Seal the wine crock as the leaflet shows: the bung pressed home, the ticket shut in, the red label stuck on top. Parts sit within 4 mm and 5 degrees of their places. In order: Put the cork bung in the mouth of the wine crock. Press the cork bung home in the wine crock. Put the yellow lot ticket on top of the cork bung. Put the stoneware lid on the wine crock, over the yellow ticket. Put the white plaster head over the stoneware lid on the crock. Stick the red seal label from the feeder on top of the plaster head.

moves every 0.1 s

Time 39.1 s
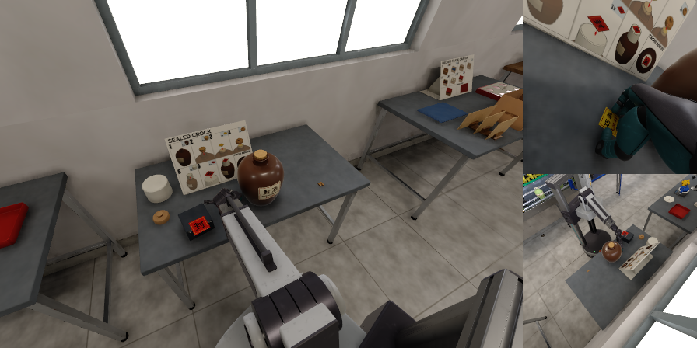C545 R459724419501600500511500599014t517524603i518570603m506536586r492531578l482532570e469665371 E458545

Ri500498501m500498496l502499496
Rm500498496r500499496
R500506500m500498496r500499496l501499496
R500502500m500499496r500499496l501499496
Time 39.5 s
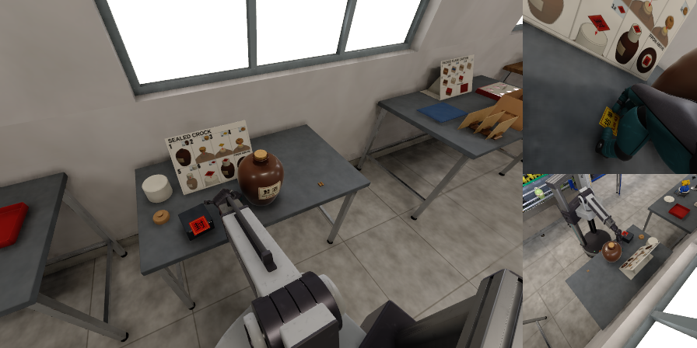C545 R459724419501600500511500599013t517525603i517571603m506534581r492530574l483531565e469665371 E458545

R499499500m501499496r500499496l501499496
R499495499t500503500i500496501m501499496r500499496l501500497
R498492499m500499496r500499496
R497492499t501503499i501496499m500500497r500499496l500501499
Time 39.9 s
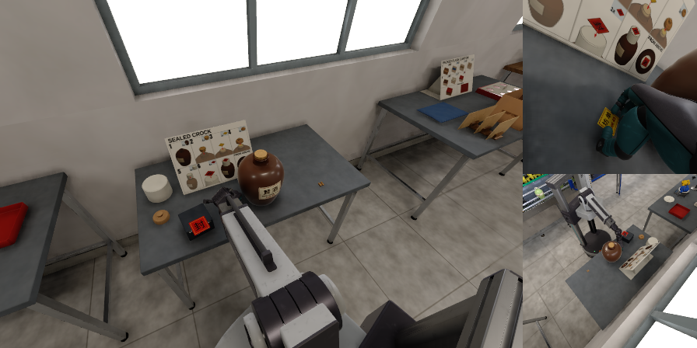C545 R461721414501600499512501599008t517527603i518568604m507532576r492529569l483530561e472662366 E458545

R498496500t501503499m500500497r500500497l500501499
Rt501499501i500500501m499504512r499503509l499502511
R500500501t500501501i500499501
Rm500503509r499502507l499501508
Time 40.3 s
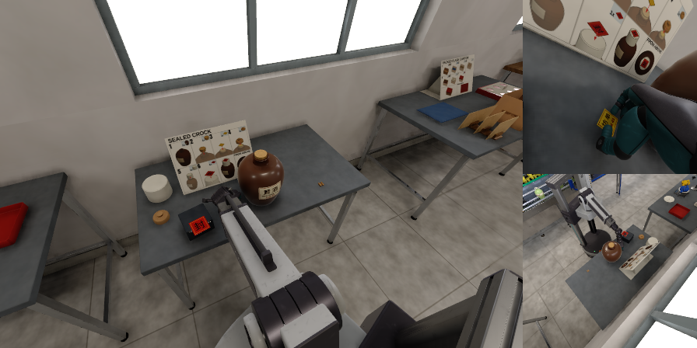C545 R458721418501600499511501599007t518529604i518566605m506535584r491531576l482532568e469662370 E458545

Rt500499500i500500501
Rt500499500m500501501l500501501
R500501501
R501502502
R502503502499501500500t500496500i499504500
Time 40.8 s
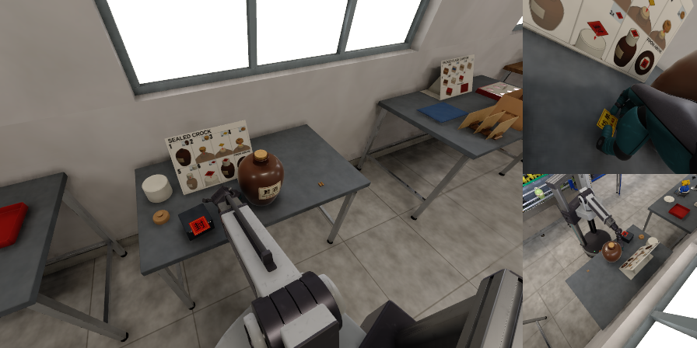C545 R458721418501600499511501599008t517529604i518566606m506536587r491531578l482532570e469662370 E458545

R502504502t499493502i498508500
Rt499491502i499510499
Rt499492502i499508499
hold
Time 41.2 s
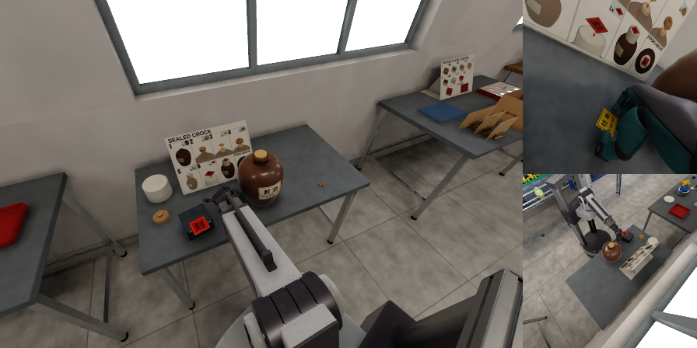C545 R459722419501600498512502599022t517519606i517577605m506537587r491531578l482532570e470662371 E458545

hold
hold
hold
R501505501
R501510502
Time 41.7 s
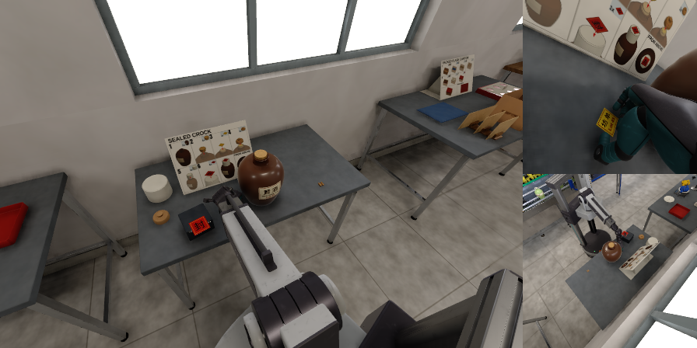C545 R459723419501600498512502599025t516517606i516578605m506537587r491531578l482532570e470663371 E458545

R501512501500500501500
R501513501
R500514501t500503499i500497501
Rt501505498i501493501
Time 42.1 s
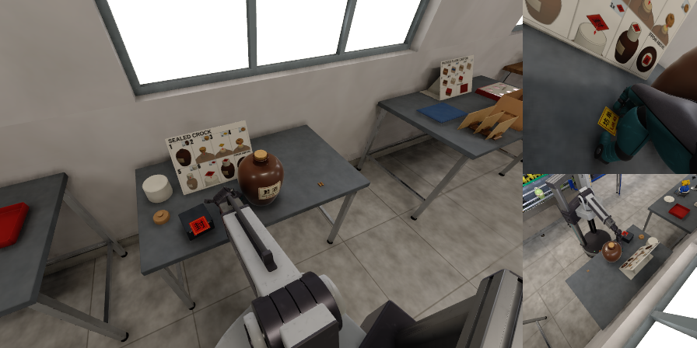C545 R459724420500600498512502599024t516519606i516579604m506537587r491531578l482532570e470664372 E458545

Rt501508498i501489501
Ri501489502
hold
R500512499t501504500i500498502
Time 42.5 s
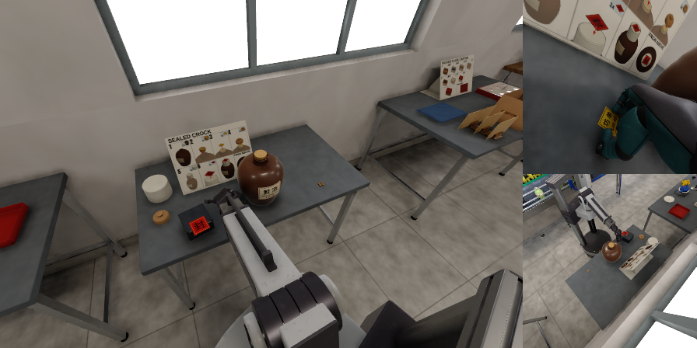C545 R459724420500600499512501599015t516524604i518570603m506537587r491531578l482532570e470665372 E458545

Rt501500500i499502502
Rt501503500i500499502m500499498r500499498l501500499
Rt501503500i500498502m500498496r501499496l501499496
Rm500498496l502499496
R500510500t501503500m500498496r500499496l502499496
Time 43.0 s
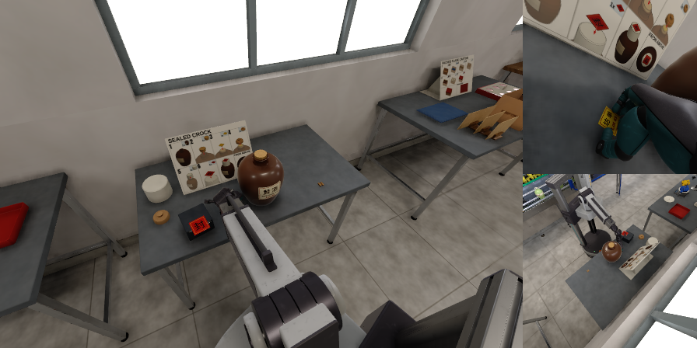C545 R459724420500600499512501599013t516524603i518571602m506535583r492530575l483531566e470665372 E458545

R500508500m500498496r500499496l501500496
R500505500m500499496r500499496l501499496
R500502500m500499496r500499496l501500496
R500498500i500498501m500499496r500499496
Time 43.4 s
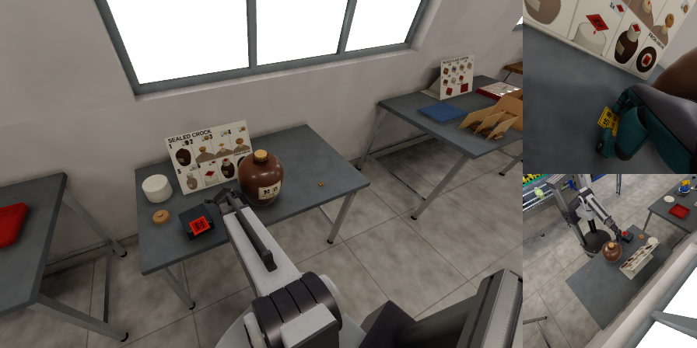C545 R462723415500600499512501599012t517525604i518571604m506533578r492529570l484531561e473664367 E458545

R499495499t500504499i500497501m500499496r500499496l500500498
R498493499i500496499m500500497r500500496
R498493500m500500497
R498496500i501495498
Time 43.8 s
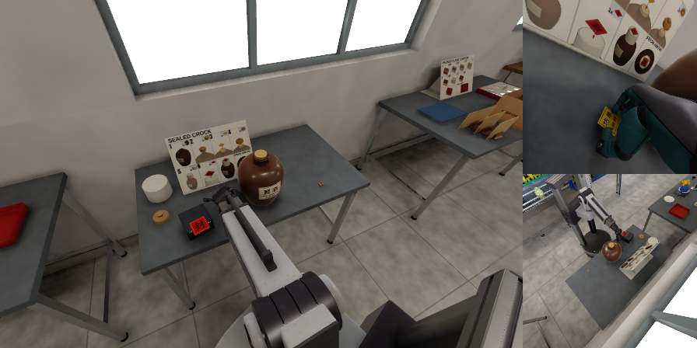C545 R461720414500600498512502599012t517525604i517571605m506533573r492529567l483531559e472661366 E458545

Rt500504499r500500497
hold
hold
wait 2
R496494499
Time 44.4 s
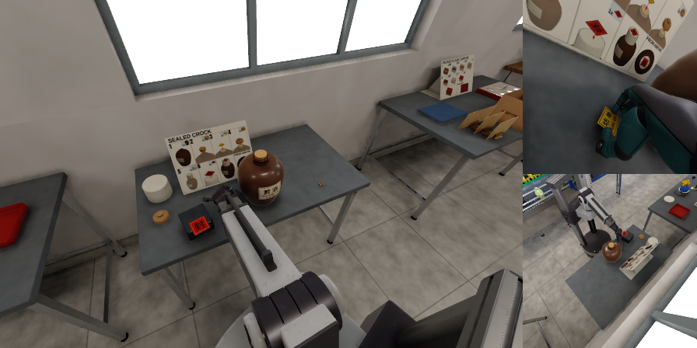C545 R458721418500600498512502599012t517525604i517571605m506532573r492529566l483531558e470661370 E458545

R492485497500501500500
R487476495500503500500
R484468494500506500500
R483458494500510499500
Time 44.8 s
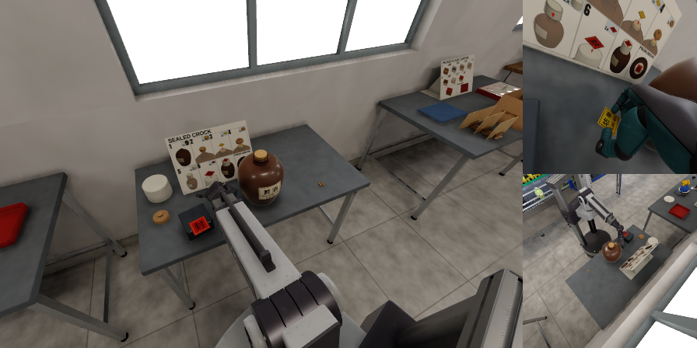C545 R453710416500600499517501598012t517525604i517571605m506532573r492529566l483531558e464653368 E458545

R485452495500512499500
R490448498500514500500
R496447500500514500500
R503447503500514500500
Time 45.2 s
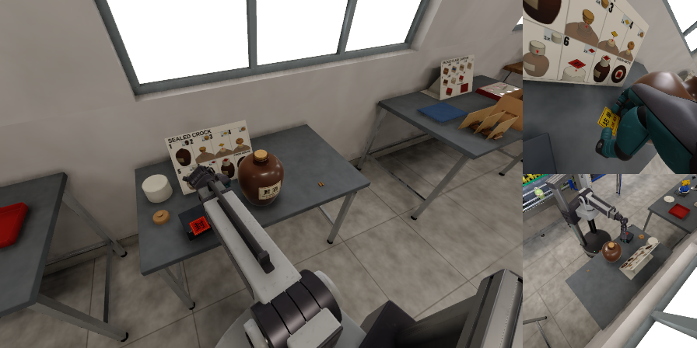C545 R449687414500600499537501593012t517525604i517571605m506532573r492529566l483531558e457634367 E458545

R508447505500514499500
R514449507500514499500
R520451510501514499500
R525454512501514499500
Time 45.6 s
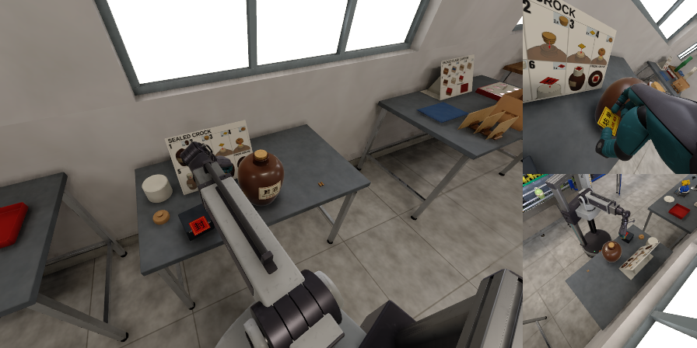C545 R455664417500600500556500583012t517525604i517571605m506532573r492529566l483531558e457616371 E458545

R530457514500514499500
R535462516500514499500
R540467517500514499500
R544474518500514499500
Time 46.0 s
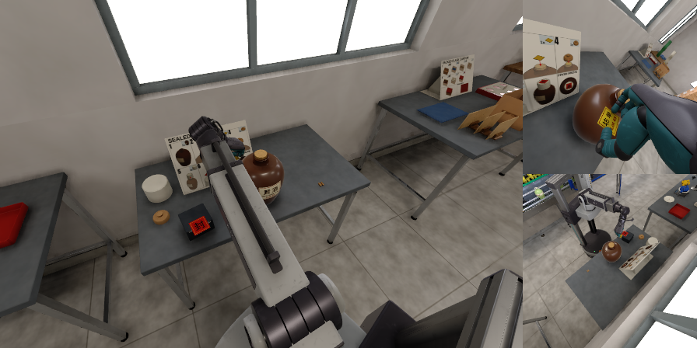C545 R470647423500600500572499569012t517525604i517571605m506532573r492529566l483531558e464602379 E458545

R547481520500514499500
R549490520501514499500
R549498520501514498500
R543506517500512498500
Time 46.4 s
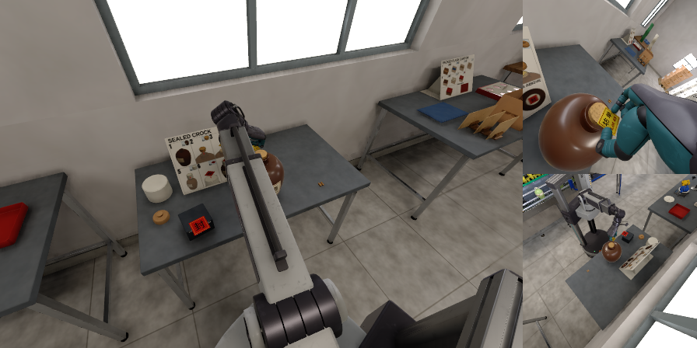C545 R491641432501600501585498552012t517525604i517571605m506532573r492529566l483531558e477597391 E458545

R534509513500509499500
R519506508501505499500
hold
R500501501
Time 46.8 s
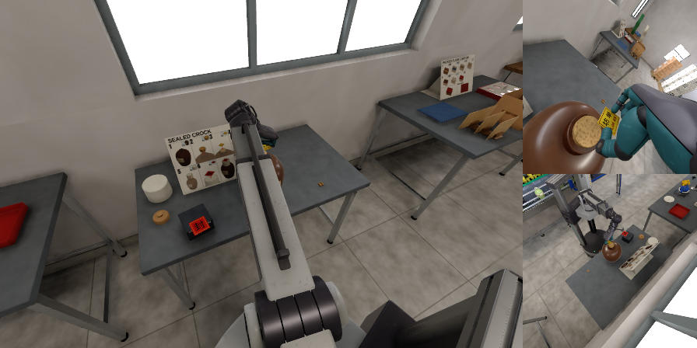C545 R501644435502600501590498544012t517525604i517571605m506532573r492529566l483531558e483599395 E458545

hold
hold
hold
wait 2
R489508503500499501500
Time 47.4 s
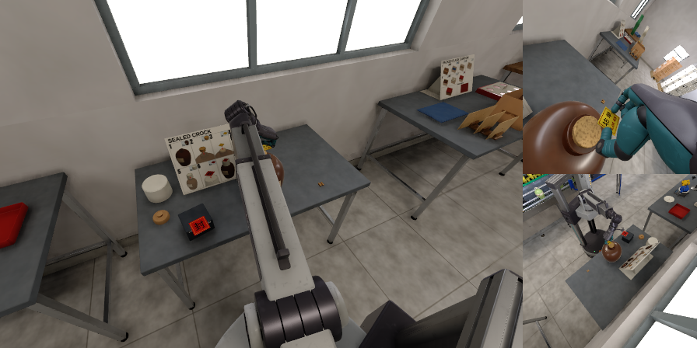C545 R501644435502600501590497545012t517525604i517571605m506532573r492529566l483531558e484600395 E458545

R481515505501498501500
R486517504
R494516502
R498513501
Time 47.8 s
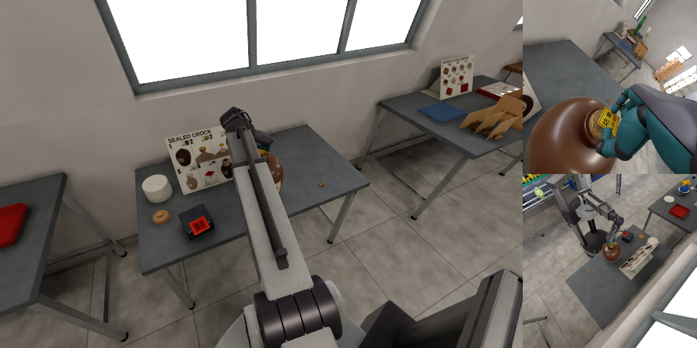C545 R495651437502600502589497546012t517525604i517571605m506532573r492529566l483531558e480605396 E458545

R500509501
R500505500
hold
hold
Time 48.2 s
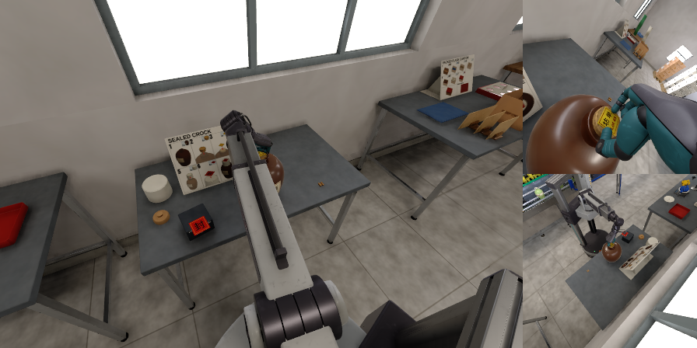C545 R495653437501600502589498546012t517525604i517571605m506532573r492529566l483531558e480607396 E458545

hold
R499501501500499500500
hold
hold
Rt500503500i501496499
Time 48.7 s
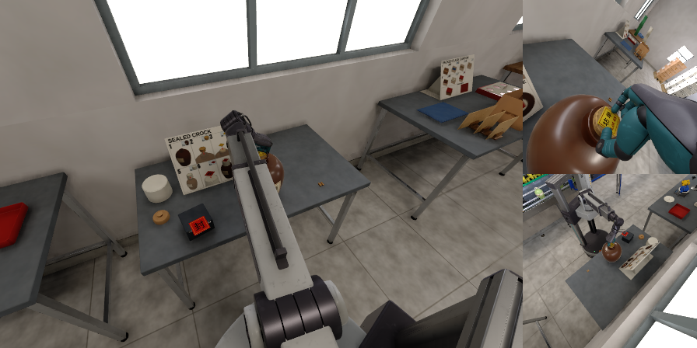C545 R495653437501600503588498547012t517525604i517571605m506532573r492529566l483531558e480607396 E458545

Rt500501500i500499500r500500499
Rt500499500i500501500r500500499l500500499
Rr499500500l500500499
Rt500498500i500502500r499500500l500500501
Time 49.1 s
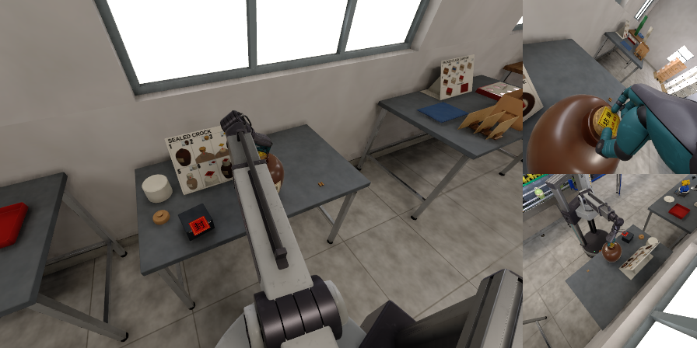C545 R495653437501600503588498547013t517524604i518571604m506532573r492529566l483531558e480607396 E458545

Rr501500500l500500501
Rt499496501i499504500r501500500
Rt499493502i499507500m500501504r500500503l500500504
Rt499493503i498508501m500502508r499500505l500500505
Rt500493502i500503500m500503509r499502508l500500506
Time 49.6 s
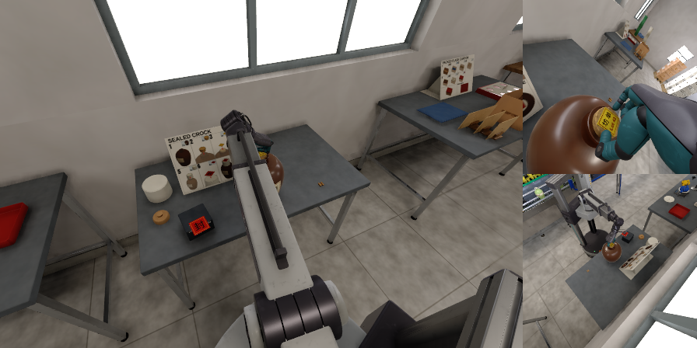C545 R495653437501600503588498547021t516521606i516579605m507534579r492529570l482530562e480607396 E458545

R499500500m500502508r499502506l500501507
R499492500t500493501i500499500m500502506r499502505
R499481500r500501503l500502505
R499475501t500501499l500501502
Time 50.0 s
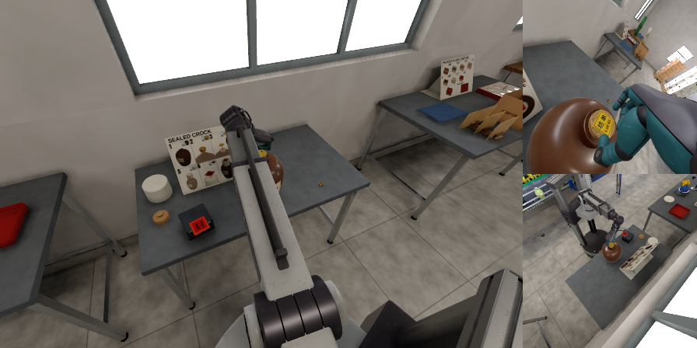C545 R495647437501600503588498547028t516514607i516578605m507536586r491531577l482532569e480603396 E458545

R500477501t500503499m500500501r500500501l500501502
R500486501t500503499
Rl500500502
hold
hold
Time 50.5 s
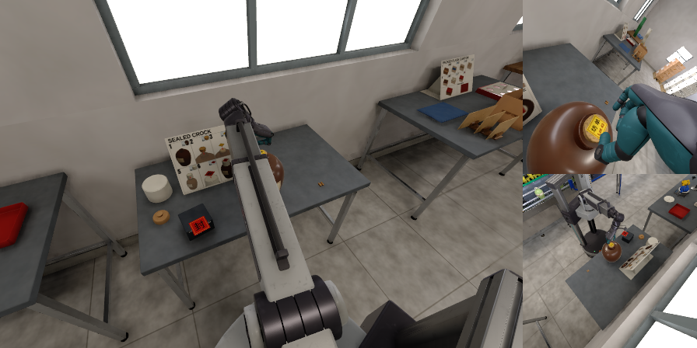C545 R495642437501600503588498547024t516518606i516578605m506536587r491531579l482532571e480598396 E458545

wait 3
Rt500500501i500501502m500501501
Rt501496505i501507509m499506511
Rt503487512i502516514m498524528
Rt500478514i505522511m499544533
Rt496478509i506514505m501552523
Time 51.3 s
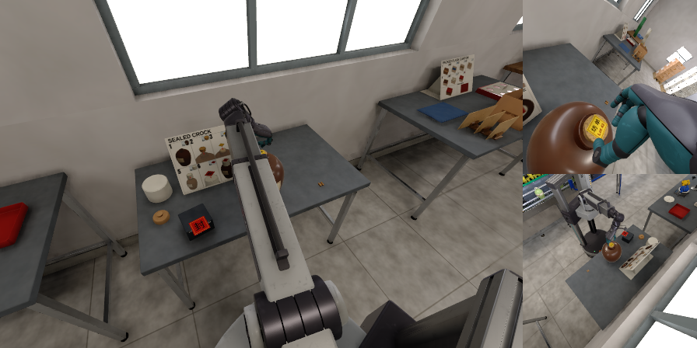C545 R495642437501600503588498547058t518505619i518595619m505560615r491531579l482532571e480598396 E458545

Rt499487503m502543508
Rt501493500i503503499m501526500
Rt501497500
Rt499498500
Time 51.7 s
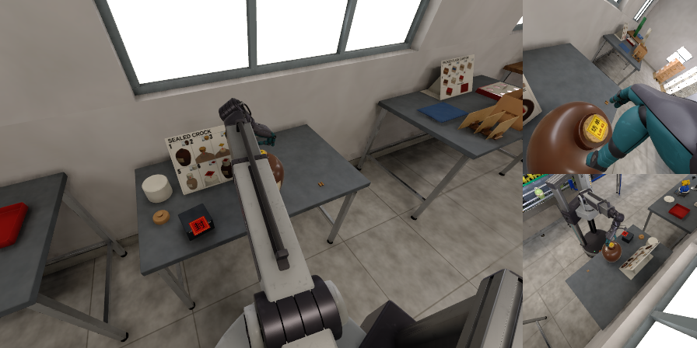C545 R495642437501600503588498547093t517490622i524603619m506604623r491531579l482532571e480598396 E458545

R492499498500498500500t498505500i500498501m500495500
R478498494500495500500t499509500i500494502m500490500
R464499489500492500500t499511500i500491503m500488500
R455502486500489501500t500511500i500492502m500489500
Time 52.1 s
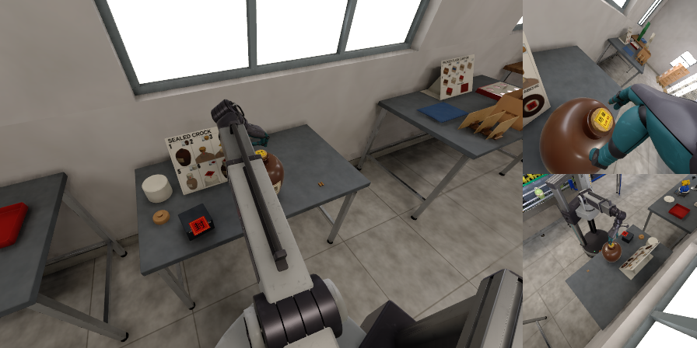C545 R486642434501600503585497553083t515499622i524598621m506595623r491531579l482532571e473598392 E458545

R450506485499487501500t500511500i500492502m500489500
R449510485499486500500t500511500i500491501m500489500
R449513485500486500500t500509500i500490501m500490500
R450516485500487501500t500507500i500490500m500495500
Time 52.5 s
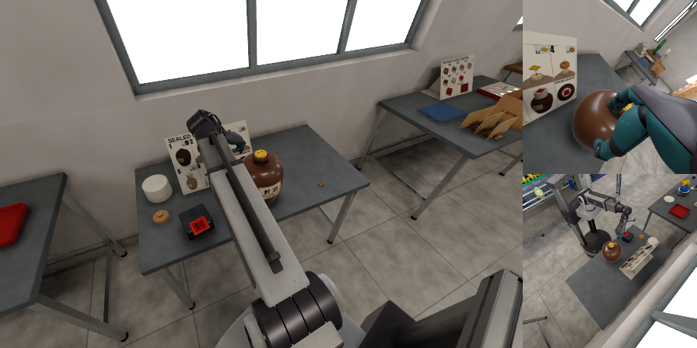C545 R464646427501600503572497569057t515512622i524586623m506581623r491531579l482532571e459601382 E458545

R451519486499487501500t500505500i500495500m500497500
R452521486499487501500t500504500i500496500m500498500
R452523486499487501500t500498500m500497500r500500499l501500500
R453523487499487501500t501507499i499492500m500492499r500499497l501500498
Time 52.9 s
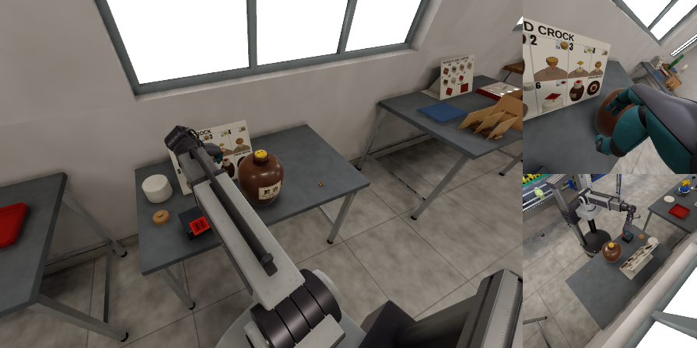C545 R442655420500600502557498582047t515517622i524579623m506577623r491531578l482532570e445608374 E458545

R454525487499486501500t500499500i500498500m501500500r500500499l500501500
R454526487500486501500t500501500i500499500m500501500
R455527488500487501500t499498500i501502500m500504501
R456528488499487501500
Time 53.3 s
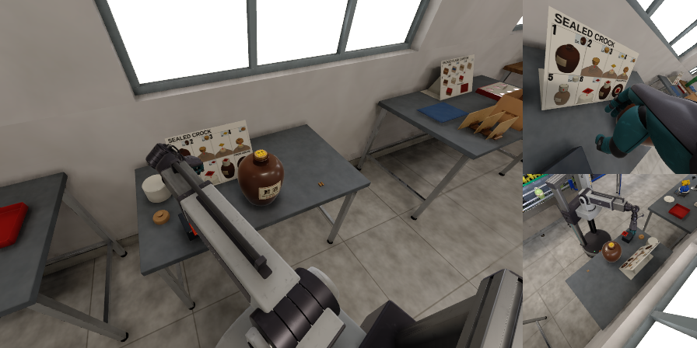C545 R422666413500600502538499592044t515518622i524576623m506576623r491531578l481533570e432618368 E458545

R456529488499487501500i500501500
R456531488499486501500
R457531488500486501500
R458531489500487500500
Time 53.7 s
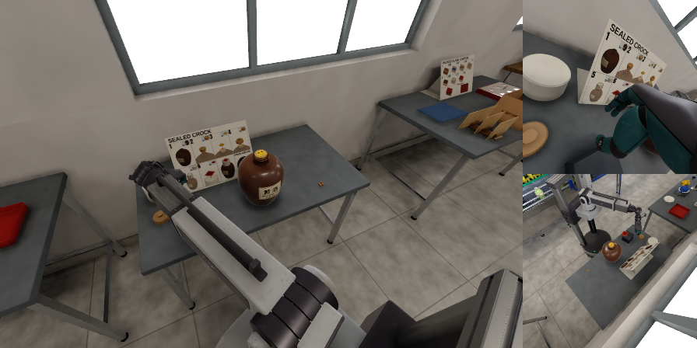C545 R402680407500600501518499598045t515517622i524577623m506577623r491531578l481533570e420629363 E458545

R459533489499487500500
R459534489499487501500
R463531490500488501500
R470527492500489501500
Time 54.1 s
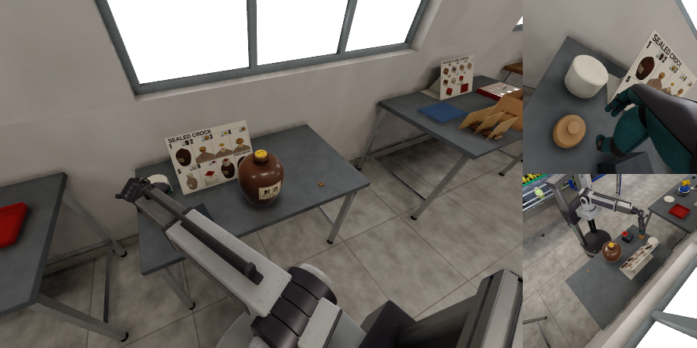C545 R384694401501600500499500600045t515517622i524577623m506577623r491531578l481533570e409641359 E458545

R480519495499493501500
R492508499
hold
hold
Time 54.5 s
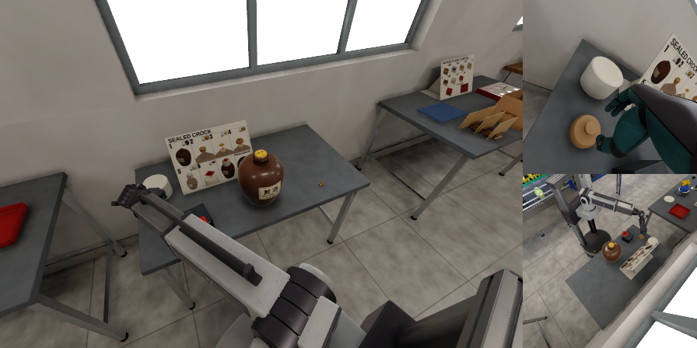C545 R379699400500600500493500600045t515517622i524577623m506577623r491531578l481533570e405645359 E458545

hold
hold
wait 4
R500499502
hold
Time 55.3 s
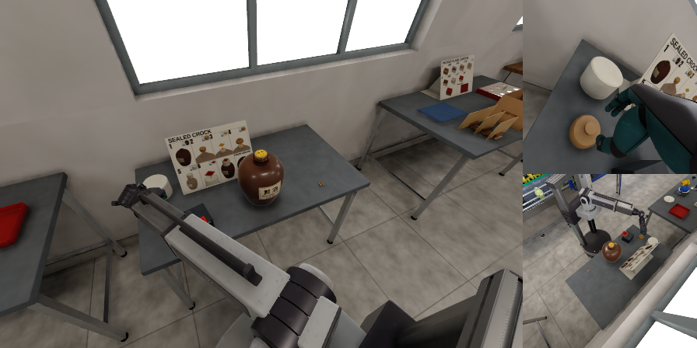C545 R379699400500600500493500600045t515517622i524577623m506577623r491531578l481533570e406645359 E458545

R501500501
hold
hold
R497514500
R495528499
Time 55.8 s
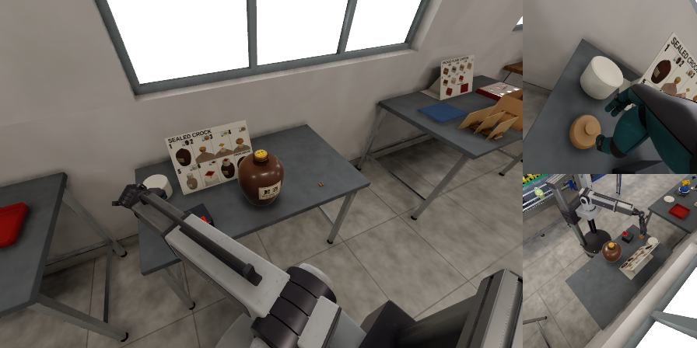C545 R379701400500600500493500600045t515517622i524577623m506577623r491531578l481533570e405647359 E458545

R496527500
R498520500
R500516500
R501514500
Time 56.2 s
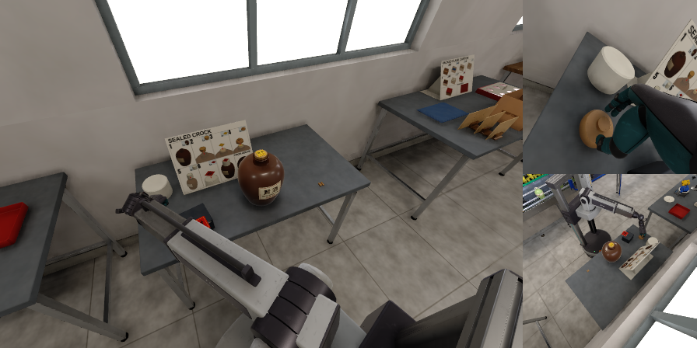C545 R377711400500600500493500600045t515517622i524577623m506577623r491531578l481533570e404655359 E458545

R500508501
hold
hold
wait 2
Rt500503500i500496500m500496500
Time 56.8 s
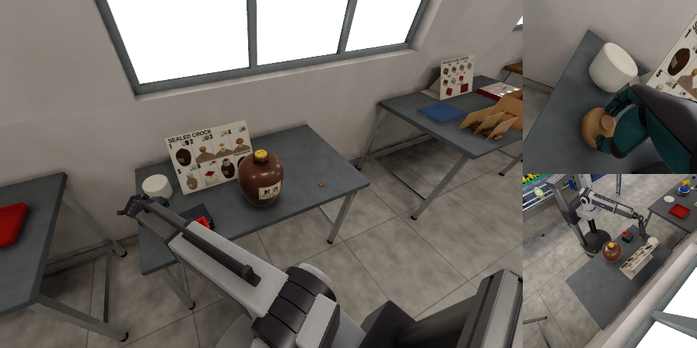C545 R377713400500600500493500600045t515518622i524577623m506577623r491531578l481533570e404657359 E458545

Rt500507500i500493500m500492500
Rt500510500i500490500m500489500
Rt500511500i500490500
Rt500509500i500494500m500494500
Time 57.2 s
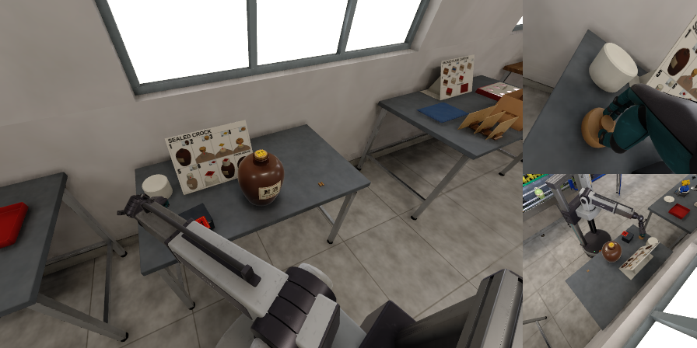C545 R377713400500600500493500600023t515528622i524566623m506567623r491531578l481533570e404657359 E458545

Rt500503500i500496499m500496499
Rt501502498i500496499l501500500
Rt501509496i499493498m500494497r500499496l501499498
Rt502517494i498490498m500491496l502499496
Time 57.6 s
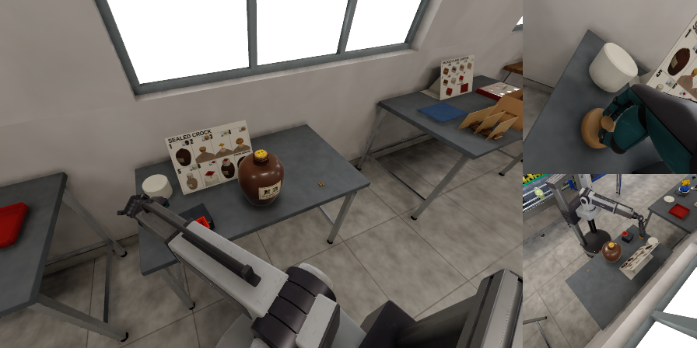C545 R377713400500600500493500600021t515528621i524564623m506564623r491531576l482532568e404657359 E458545

Rt502518494r500499496
Ri499491498r500499496l502500496
Rr500499496l501499496
Rr500499496l501499496
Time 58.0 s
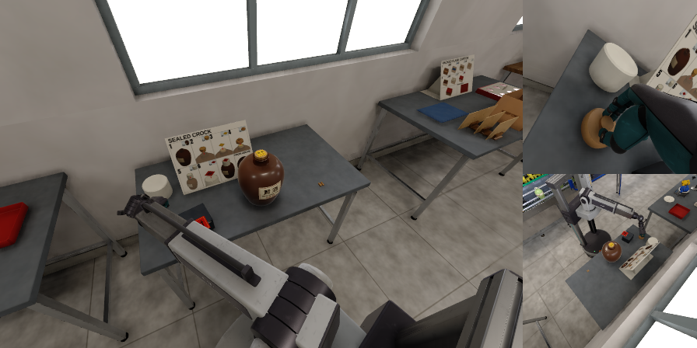C545 R377713400500600500493500600020t515529621i524564623m507564622r492530572l483531563e404657359 E458545

Rr500499496l501499496
Rr500499496l501500496
Rr500499496
Rr500500496l500500498
R500496501
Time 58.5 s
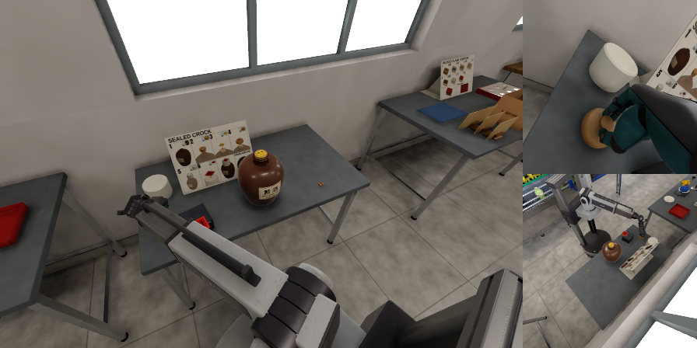C545 R377713400500600500493500600020t515529621i524564623m507564622r492528567l484530558e404657359 E458545

R500489501r500500497l500501499
R508479503500499500500
R520467508r500500497
R530461512
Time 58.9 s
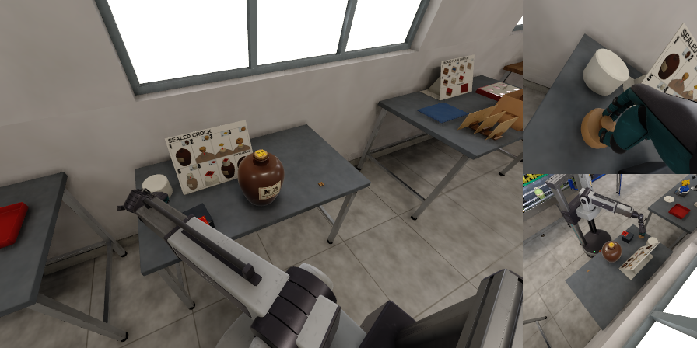C545 R382704401500600500492500600020t515529621i524564623m507564622r492528565l483531556e408649360 E458545

R535461514
R537462514
R538463514
R539465514
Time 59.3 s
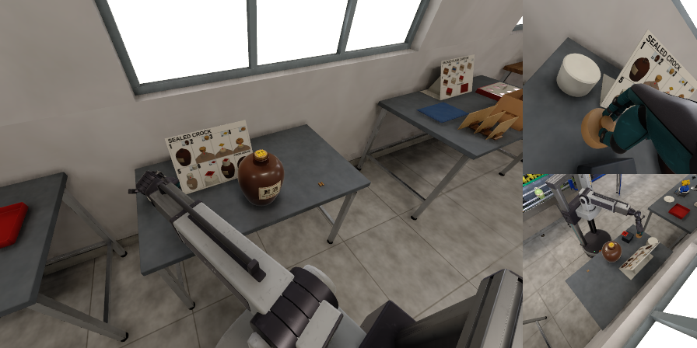C545 R397687407500600500492500600020t515529621i524564623m507564622r492528564l483531556e423635364 E458545

R540466514
R541467514500499500500
R541468515
R542469515
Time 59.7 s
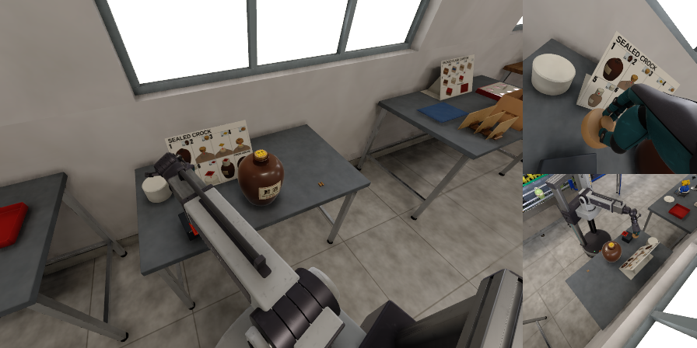C545 R416672413499600500491500600020t515529621i524564623m507564622r492528564l483531556e439622368 E458545

R543470514
R543470514
R543471515
R544472515
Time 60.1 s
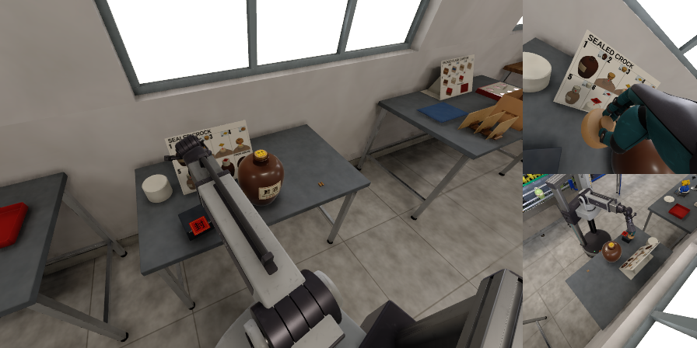C545 R435658420499600500491500600020t515529621i524564623m507564622r492528564l483531556e456611372 E458545

R544473514500499499500
R545473514
R545474515
R546475515500500500500
